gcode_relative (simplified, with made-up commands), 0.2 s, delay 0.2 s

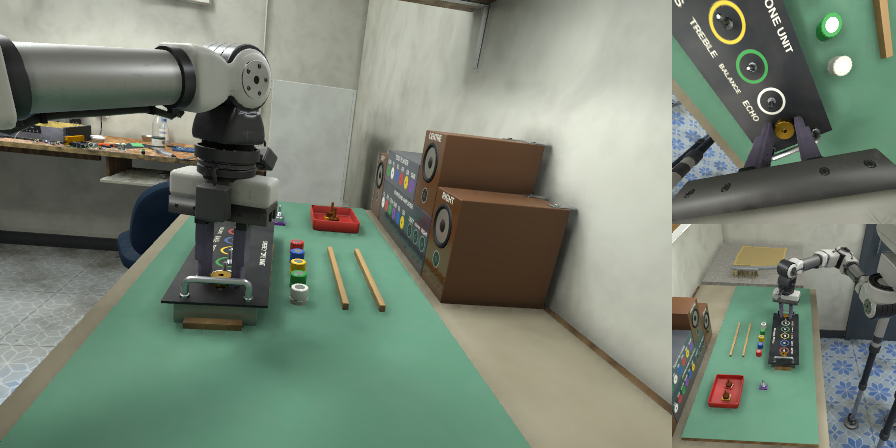R 594 -148 65, -1 -1 -100, 93 -38 -1, 29. Base. Camera 578 -616 272, 30 92 -27, 95 -27 12

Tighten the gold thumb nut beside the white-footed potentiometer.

G91 G1 X0.2 Y0.2 Z0.6 A0.5 B0.1 C22.9 S29.2
